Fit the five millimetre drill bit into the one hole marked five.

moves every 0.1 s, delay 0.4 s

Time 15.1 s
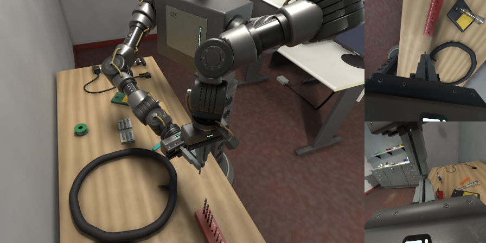C543 R516639349559500419419500441004e437629455 L515633350500600500409500458004e570539367

R501499500500500500540
R500499501500500500532
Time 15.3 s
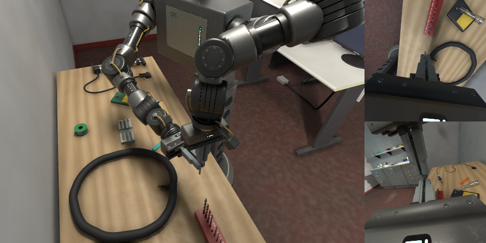C543 R516639349559501419419500441019e437629456 L515633350500600500409500458004e571539367

hold
hold
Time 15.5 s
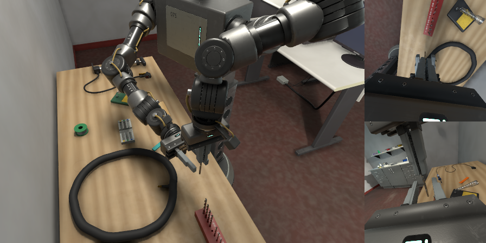C543 R516639349559501419419500441048e437629455 L515633350500600500409500458004e571539367

R498500500
R489499501500499500500 L501500498
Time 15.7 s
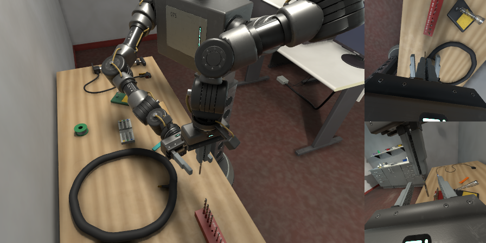C543 R516639349559501419419500441070e437629455 L515633350500600500409500458004e571539367

R479497502500498500500 L503500493
R472495503500497500500 L508500479
